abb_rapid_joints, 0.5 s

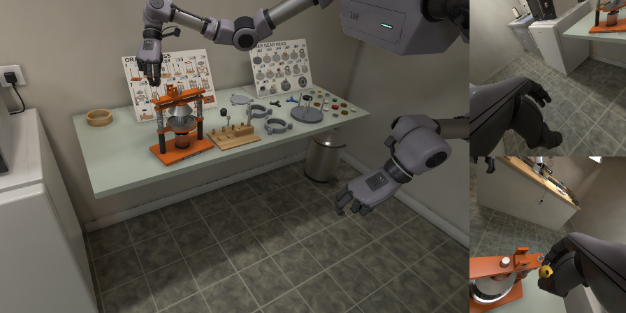R joints 45 24 63 55 -99 -70, 604 -375 1075, 0 1 -100, 37 93 1, 20, tips 15 29 124, 22 63 125, 5 64 126, -12 43 56, -28 40 51. L joints -48 12 139 15 -60 5, 201 256 947, -14 -15 -98, -99 10 12, 59, tips 15 -9 124, 24 -84 125, 5 -84 126, -11 -40 66, -27 -37 60. Torso joints 690. Base. Camera 713 649 1479, -31 -75 -58, -94 35 6
T_ROB_R: MoveAbsJ [44.8,23.7,62.9,55.0,-99.5,-69.9], vmax, fine, tool0;
T_ROB_R: g_MoveTo 19.9;
T_ROB_R: Set_thumb [15.0,28.7,124.4];
T_ROB_R: Set_index [21.9,63.4,125.0];
T_ROB_R: Set_middle [5.0,63.9,125.6];
T_ROB_R: Set_ring [-11.8,43.2,55.7];
T_ROB_R: Set_little [-27.7,39.7,51.0];
T_ROB_L: MoveAbsJ [-48.1,11.7,139.0,14.8,-59.9,4.8], vmax, fine, tool0;
T_ROB_L: g_MoveTo 59.4;
T_ROB_L: Set_thumb [15.1,-9.5,124.3];
T_ROB_L: Set_index [23.9,-83.9,125.4];
T_ROB_L: Set_middle [5.0,-83.9,125.7];
T_ROB_L: Set_ring [-11.3,-40.2,65.9];
T_ROB_L: Set_little [-27.0,-37.2,59.7];
Set_torso [689.8];
Set_base [0.0,0.0,0.0];

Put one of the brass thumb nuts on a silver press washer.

T_ROB_R: MoveAbsJ [48.3,17.4,58.1,50.3,-103.4,-78.4], vmax, fine, tool0;
T_ROB_R: g_MoveTo 5.4;
T_ROB_R: Set_thumb [17.1,48.7,118.4];
T_ROB_R: Set_index [21.0,55.3,122.3];
T_ROB_R: Set_middle [5.0,53.6,121.6];
T_ROB_R: Set_ring [-11.6,42.6,55.9];
T_ROB_R: Set_little [-27.3,39.1,51.4];
T_ROB_L: MoveAbsJ [-48.1,11.7,139.0,14.9,-59.9,4.8], vmax, fine, tool0;
T_ROB_L: Set_thumb [15.0,-9.7,124.3];
T_ROB_L: Set_index [24.1,-84.3,125.4];
T_ROB_L: Set_middle [5.0,-83.8,125.7];
T_ROB_L: Set_ring [-11.6,-40.8,65.2];
T_ROB_L: Set_little [-27.1,-37.2,59.4];
